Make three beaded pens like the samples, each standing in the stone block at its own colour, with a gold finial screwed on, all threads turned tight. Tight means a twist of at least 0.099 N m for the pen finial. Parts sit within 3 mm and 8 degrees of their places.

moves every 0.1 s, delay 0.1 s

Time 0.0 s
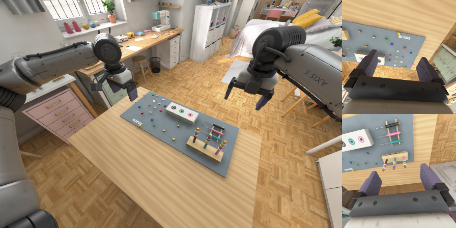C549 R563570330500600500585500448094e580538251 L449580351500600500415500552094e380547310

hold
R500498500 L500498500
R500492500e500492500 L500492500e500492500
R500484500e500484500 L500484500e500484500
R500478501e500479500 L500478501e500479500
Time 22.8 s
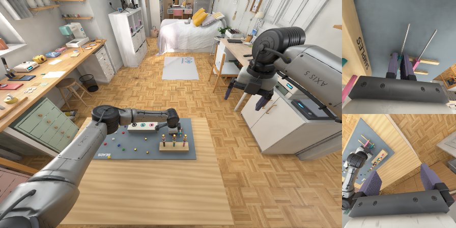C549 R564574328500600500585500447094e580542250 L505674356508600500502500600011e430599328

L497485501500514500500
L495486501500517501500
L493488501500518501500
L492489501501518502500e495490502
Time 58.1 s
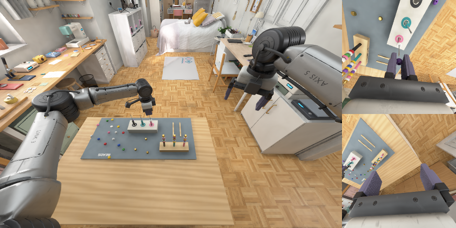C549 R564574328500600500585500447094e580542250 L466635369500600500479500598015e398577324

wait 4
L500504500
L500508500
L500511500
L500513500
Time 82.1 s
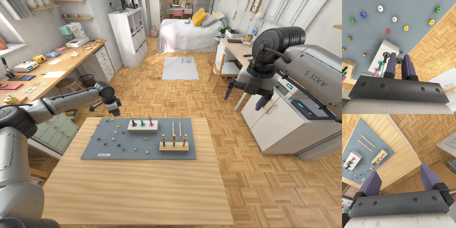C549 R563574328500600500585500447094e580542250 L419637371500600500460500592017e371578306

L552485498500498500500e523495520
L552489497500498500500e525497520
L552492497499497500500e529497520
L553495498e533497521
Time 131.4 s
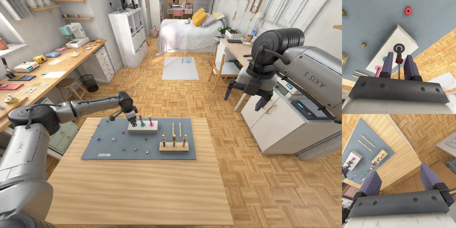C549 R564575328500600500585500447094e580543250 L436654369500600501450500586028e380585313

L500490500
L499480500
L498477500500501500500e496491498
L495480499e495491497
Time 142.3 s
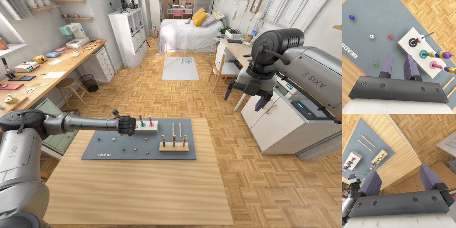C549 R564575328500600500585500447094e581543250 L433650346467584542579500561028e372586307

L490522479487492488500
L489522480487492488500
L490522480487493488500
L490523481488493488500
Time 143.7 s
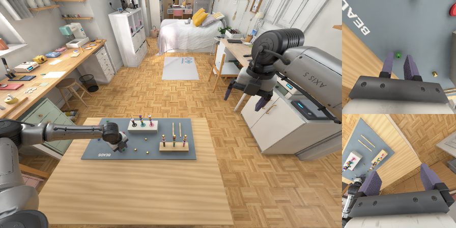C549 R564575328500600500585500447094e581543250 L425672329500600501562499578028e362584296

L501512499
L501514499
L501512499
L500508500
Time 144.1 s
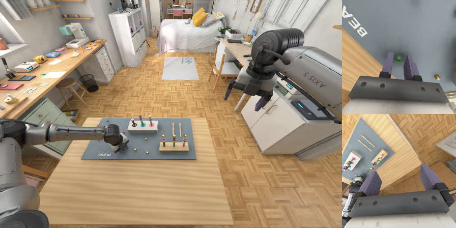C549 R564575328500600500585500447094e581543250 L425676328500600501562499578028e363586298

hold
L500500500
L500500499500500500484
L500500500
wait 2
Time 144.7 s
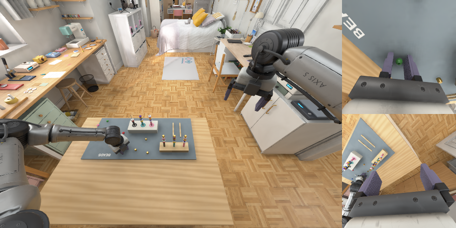C549 R564575328500600500585500447094e581543250 L425678328500600501562500578028e364586298

hold
hold
hold
hold
L500490501500498500496
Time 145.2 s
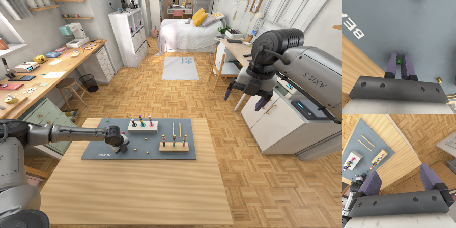C549 R564575328500600500585500447094e581543250 L425678328500600501562499578015e364586298

L501479503500497500500
L502468510499495500500
L505461517500494500500
L506458524500493500500
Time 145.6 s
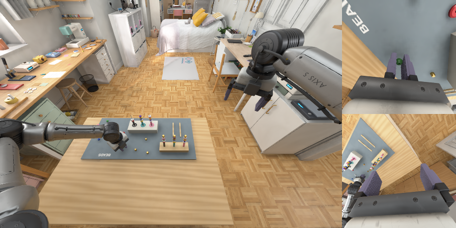C549 R564575328500600500585500447094e581543250 L426667331500600500557500582015e362582297

L508459529500493500500
L509461533500493500500
L510463536500493500500
L510466539500493500500e516496519
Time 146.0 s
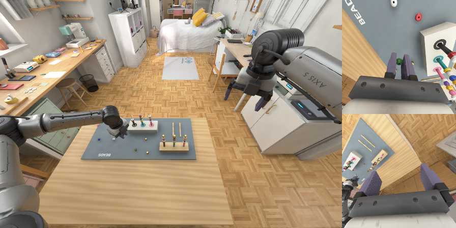C549 R564575328500600500585500447094e581543250 L429649344500600500548500588015e365581300

L511470540500493500500e520498520
L511473541500493500500e522500521
L510480539500494500500e522499520
L508488530501495500500e519499516
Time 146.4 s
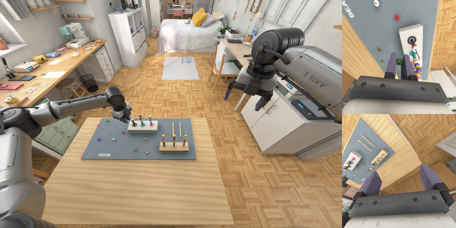C549 R564575328500600500585500447094e580543250 L434636362501600499539500592015e374580309

L505497520501496501500
L502503509
L501504503
hold
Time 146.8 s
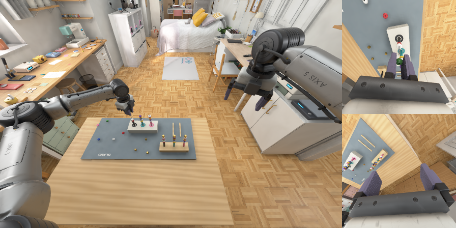C549 R564575328500600500585500447094e580543250 L436635369500600500535500594015e378581312

hold
hold
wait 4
L500504499
L500508499
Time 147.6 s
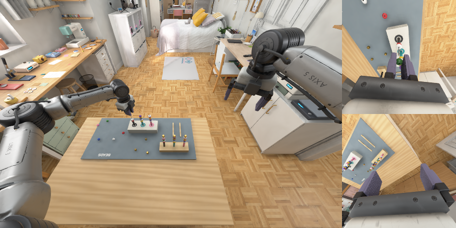C549 R564575328500600500585500447094e580543250 L436636369500600500535500594015e378581312

L500510500
L500511500
L500516500
L500521500
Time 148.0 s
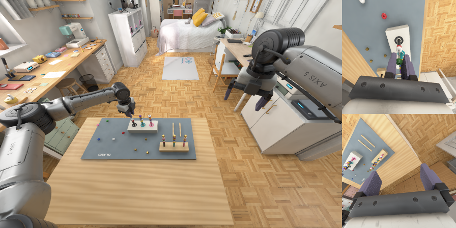C549 R564575328500600500585500447094e580543250 L436641369500600500535500594015e378582312

L500522500
L500519500500500500513
L500511500
hold
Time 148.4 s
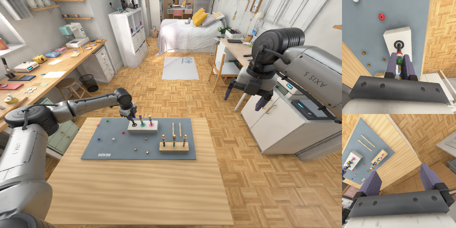C549 R564575328500600500585500447094e580543250 L436649369500600500535500594016e379585313

hold
hold
hold
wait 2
L500491500
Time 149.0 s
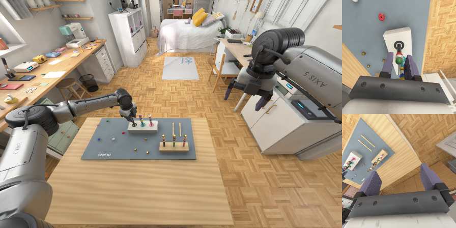C549 R564575328500600500585500447094e580543250 L436649369500600500535500594028e379585313

L498484500
L490488501500499500500
L480496502500497500500
L467505503500495500500
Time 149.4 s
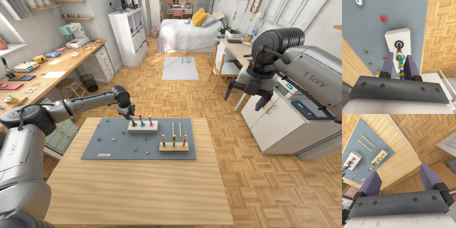C549 R564575328500600500585500447094e580543250 L431645369500600500533500594028e376583311

L458511505500495500500
L453514505500494500500
L452515505500493500500
L452517505500493500500
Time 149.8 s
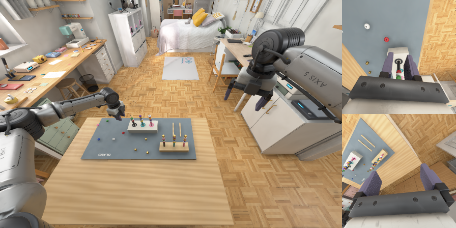C549 R564575328500600500585500447094e580543250 L412650371500600500524500597028e369583305

L453518505500494500500
L452518505500494500500
L452519505500494500500
L453519505500493500500
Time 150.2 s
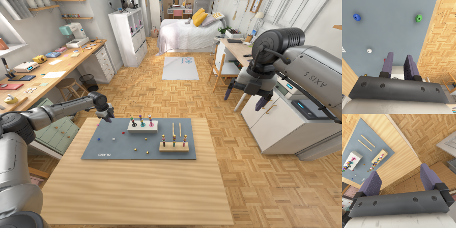C549 R564575328500600500585500447094e580543250 L391658374500600500515500599028e366583301

L453519505500493500500
L454520505501494500500
L457521504501494501500
L465519503500495501500e507506505
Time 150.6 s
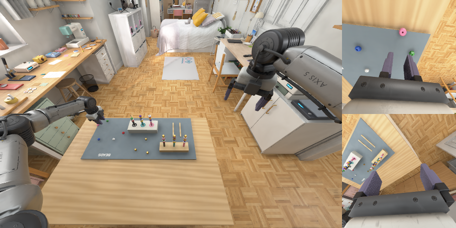C549 R564575328500600500585500447094e580543250 L371667376500600500505500600028e366586301

L475515503500496500500
L488508503
hold
hold
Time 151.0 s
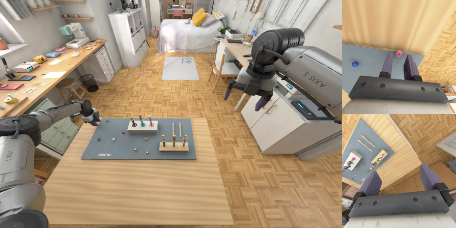C549 R564575328500600500585500447094e580543250 L364672376501600500501500600028e369588303

hold
hold
L499506499
L498512498
L499514499
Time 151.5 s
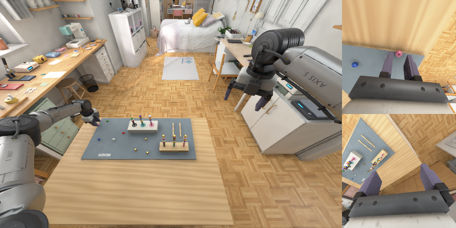C549 R564575328500600500585500447094e580543250 L364673376500600500501500600028e369590304

L499512500
L499507500
hold
L500500500
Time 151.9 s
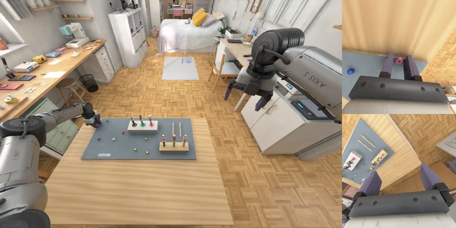C549 R564575328500600500585500447094e580543250 L363677376500600500501500600028e371591304

L500500500500500501485
hold
hold
hold
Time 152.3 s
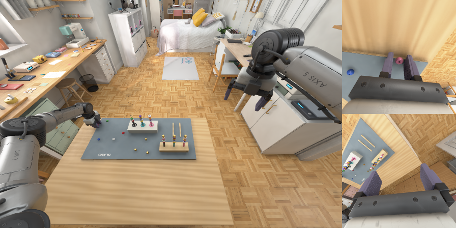C549 R564575328500600500585500447094e580543250 L363677376500600500502500600027e371591304

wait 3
L500500500500500500495
hold
hold
L505491500500498500500
L511481499500497500500
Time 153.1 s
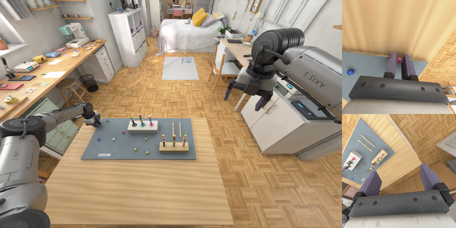C549 R564575328500600500585500447094e580543250 L364677376499600500501500600017e370590304

L521473498500495500500
L530469497500493499500
L537469497500493499500
L541470496499493500500
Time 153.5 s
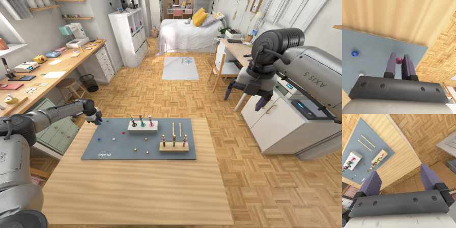C549 R564575328500600500585500447094e581543250 L374665375500600501492499600017e365584300

L543472496499492500500
L543473496500492500500
L543475496500493499500
L544476496499493499500
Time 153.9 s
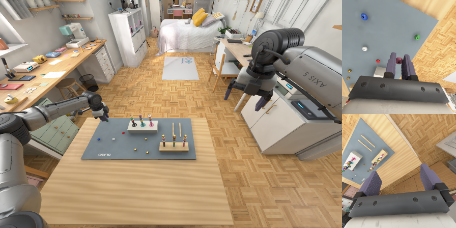C549 R564575328500600500585500447094e580543250 L393653373499600501481499598017e365582300

L545477496499492500500
L546477496500492500500
L546478495500493500500e511495512
L545480495500493500500
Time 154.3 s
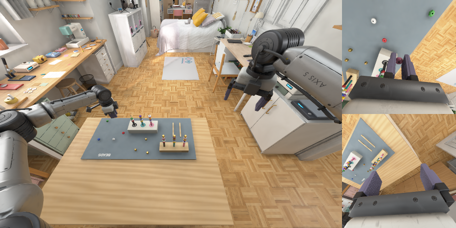C549 R564575328500600500585500447094e580543250 L412642371500600501470499595017e369581305

L545482496500493500500
L543486496499493500500
L534491497500494499500
L522497498500496499500
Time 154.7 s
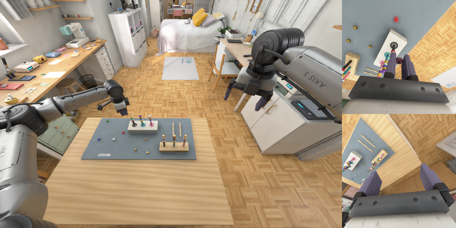C549 R564575328500600500585500447094e580543250 L430636370499600500461500592017e375581310

L510502499
L503503499
L500502500
hold
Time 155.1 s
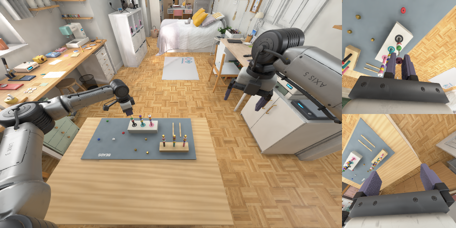C549 R564575328500600500585500447094e580543250 L436635369500600500458500591017e377581312

hold
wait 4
L500504500
L501508500
L501512499
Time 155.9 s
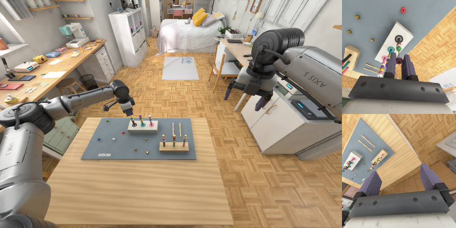C549 R564575328500600500585500447094e580543250 L436637369500600500458500591017e378582312

L500514499
L499518500
L500520500500500500511
L500514500
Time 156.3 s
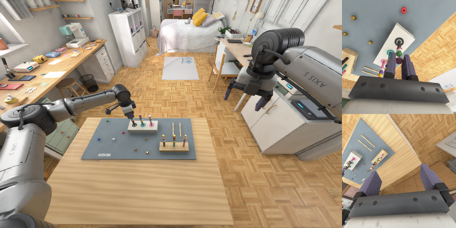C549 R564575328500600500585500447094e580543250 L436645369500600500458500591017e378584312

hold
hold
hold
hold
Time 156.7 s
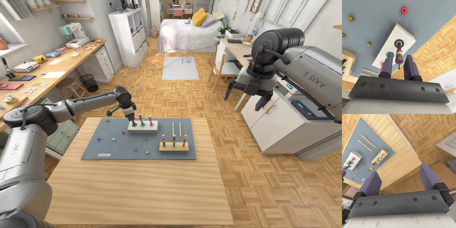C549 R564575328500600500585500447094e580543250 L436646369500600500458500591028e379584312

hold
L497492498
L492487495
L481494488
L471506480
